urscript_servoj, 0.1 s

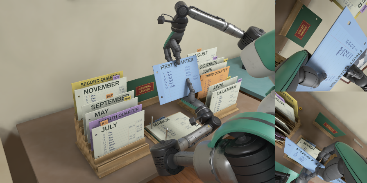R joints 117 36 -85 77 98 -107 55, 509 -157 359, -51 11 -85, 83 -18 -52, 12, tips 15 33 124, 24 61 125, 6 60 125, -10 41 61, -21 40 55. L joints 61 -1 -96 87 -63 -79 -94, 462 -190 273, 40 -30 87, -90 5 43, 0, tips 17 -39 124, 22 -52 126, 5 -50 124, -13 -47 121, -28 -49 109. Torso joints 258. Base. Camera -27 659 738, 60 -64 -48, -72 -69 2
servoj([2.0407, 0.6217, -1.4900, 1.3428, 1.7177, -1.8643, 0.9559]) # right
rq_move(223) # right
set_thumb([0.015, 0.033, 0.124]) # right
set_index([0.024, 0.061, 0.125]) # right
set_middle([0.006, 0.060, 0.125]) # right
set_ring([-0.010, 0.041, 0.061]) # right
set_little([-0.021, 0.040, 0.055]) # right
servoj([1.0591, -0.0235, -1.6821, 1.5195, -1.0986, -1.3835, -1.6417]) # left
rq_move(255) # left
set_thumb([0.017, -0.039, 0.124]) # left
set_index([0.022, -0.052, 0.126]) # left
set_middle([0.005, -0.050, 0.124]) # left
set_ring([-0.013, -0.047, 0.121]) # left
set_little([-0.028, -0.049, 0.109]) # left
set_torso([0.258])
set_base([0.000, 0.000, 0.0000])

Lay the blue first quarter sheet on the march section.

servoj([2.0410, 0.6211, -1.4900, 1.3415, 1.7176, -1.8649, 0.9553]) # right
set_index([0.024, 0.060, 0.125]) # right
set_ring([-0.010, 0.039, 0.064]) # right
set_little([-0.021, 0.039, 0.059]) # right
servoj([1.0598, -0.0229, -1.6819, 1.5204, -1.0984, -1.3831, -1.6429]) # left
set_thumb([0.019, -0.068, 0.110]) # left
set_index([0.019, -0.031, 0.116]) # left
set_middle([0.005, -0.044, 0.121]) # left
set_ring([-0.012, -0.044, 0.120]) # left
set_base([0.000, 0.000, -0.0001])
